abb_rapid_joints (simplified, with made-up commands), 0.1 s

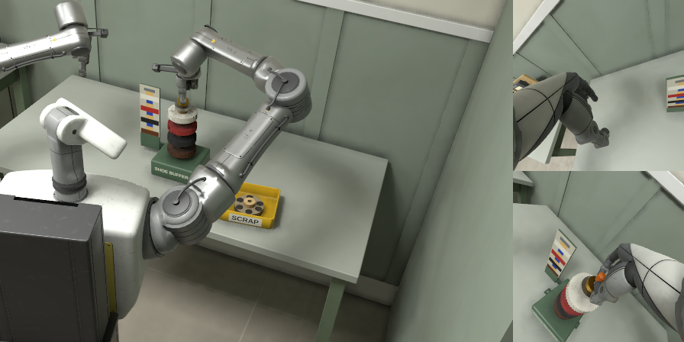R joints 110 62 -92 92 -96 62 -123, 684 -141 1011, 6 2 -100, 100 4 6, 2, tips 19 41 117, 19 68 121, 7 49 68, -11 47 60. L joints 90 53 -59 101 67 -96 75, 718 164 1059, 0 0 -100, -98 -20 0, 41, tips 13 -11 130, 16 -91 131, 6 -47 80, -11 -43 71. Torso joints 554. Base. Camera -850 -347 1929, 80 -2 -60, 5 -99 10
T_ROB_R: MoveAbsJ [110.3,61.7,-91.7,92.3,-96.4,62.3,-123.2], v10, fine, tool0;
T_ROB_R: g_MoveTo 1.9;
T_ROB_R: Set_thumb [18.5,40.6,116.6];
T_ROB_R: Set_index [19.2,68.1,121.3];
T_ROB_R: Set_middle [6.8,49.3,67.7];
T_ROB_R: Set_ring [-11.0,47.0,60.2];
T_ROB_L: MoveAbsJ [90.3,52.7,-59.2,100.9,66.5,-96.4,74.7], v10, fine, tool0;
T_ROB_L: g_MoveTo 41.1;
T_ROB_L: Set_thumb [12.5,-11.4,129.9];
T_ROB_L: Set_index [16.1,-90.7,130.5];
T_ROB_L: Set_middle [6.4,-46.8,80.1];
T_ROB_L: Set_ring [-10.7,-43.3,71.1];
Set_torso [553.6];
Set_base [0.0,0.0,0.0];

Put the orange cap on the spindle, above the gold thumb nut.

T_ROB_R: MoveAbsJ [110.0,61.6,-91.8,92.4,-96.7,62.1,-123.0], v30, fine, tool0;
T_ROB_R: g_MoveTo 0.0;
T_ROB_R: Set_thumb [20.3,46.7,114.6];
T_ROB_R: Set_index [20.2,59.1,117.3];
T_ROB_R: Set_middle [6.9,49.3,67.8];
T_ROB_R: Set_ring [-11.0,47.0,60.3];
T_ROB_L: MoveAbsJ [90.3,52.7,-59.2,100.9,66.5,-96.3,74.6], v10, fine, tool0;
T_ROB_L: g_MoveTo 40.9;
T_ROB_L: Set_thumb [12.7,-11.6,129.6];
T_ROB_L: Set_index [16.4,-91.2,130.2];
T_ROB_L: Set_middle [6.5,-46.7,79.9];
T_ROB_L: Set_ring [-10.7,-43.2,71.1];
